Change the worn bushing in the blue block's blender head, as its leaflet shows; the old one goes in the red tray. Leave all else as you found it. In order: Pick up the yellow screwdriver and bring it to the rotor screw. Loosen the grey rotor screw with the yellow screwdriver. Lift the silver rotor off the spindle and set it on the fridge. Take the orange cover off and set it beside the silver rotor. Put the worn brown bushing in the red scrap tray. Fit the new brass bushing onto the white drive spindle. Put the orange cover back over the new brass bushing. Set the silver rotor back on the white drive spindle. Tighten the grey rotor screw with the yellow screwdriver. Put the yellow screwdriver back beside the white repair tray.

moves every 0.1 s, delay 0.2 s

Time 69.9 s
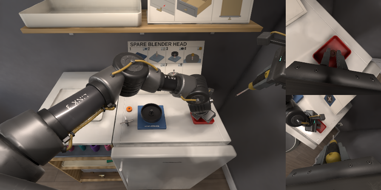C546 R595573334511591541547459578033e628495263 L577644350544584532559500419021e489562327 E512546

hold
L500500500500500500514
hold
hold
hold
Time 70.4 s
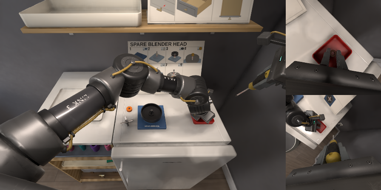C546 R595573334511591541547459578033e628495263 L577645350544584532559500419029e489562327 E512546

L500498500
L500487500
L498475500
L492468501500498500500
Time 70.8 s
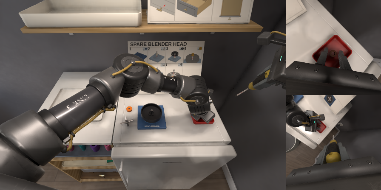C546 R595573334511591541547459578033e628495263 L577643350544584532559500419035e489561327 E512546

L482468501500496500500
L467475503499493500500
L452482505499491500500
L444488506499489501500
